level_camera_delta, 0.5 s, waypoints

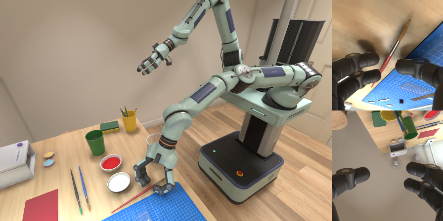R -130 276 851, -73 53 -42, 35 -24 -91, 57, tips 0 -40 166, 15 39 167, -15 39 167. L -62 568 396, -35 89 -29, 84 16 -51, 23, tips 0 24 158, 15 -22 160, -15 -22 160. Camera 582, 0 52 86, 100 0 0

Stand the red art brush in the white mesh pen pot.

R500500500500500500501t500500500i500500500m500500500 L500506500500500500501t500500500i500500500m500500500
